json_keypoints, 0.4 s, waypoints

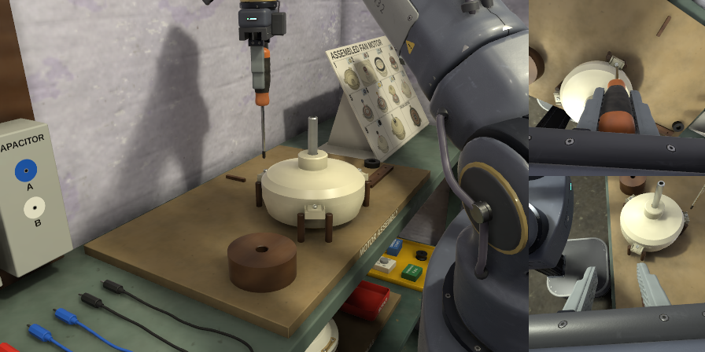R 330 -341 277, 1 70 -71, 100 0 1, 46. L 541 -120 257, 0 0 -100, 40 -92 0, 29. Base. Camera 60 577 405, 53 -77 -37, -83 -56 -3
{"right": {"points": [329.4, -425.7, 362.9, 296.9, -341.5, 277.2, 363.3, -341.5, 277.7]}, "left": {"points": [541.1, -120.5, 376.6, 551.2, -142.4, 256.5, 531.6, -97.7, 256.7]}, "base": [0.0, 0.0, 0.000]}

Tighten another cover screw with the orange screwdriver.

{"right": {"points": [329.1, -425.4, 362.6, 296.7, -341.1, 276.9, 363.2, -341.2, 277.5]}, "left": {"points": [540.3, -121.4, 363.0, 544.7, -130.3, 243.0, 536.6, -111.6, 243.0]}, "base": [0.1, 0.0, 0.000]}
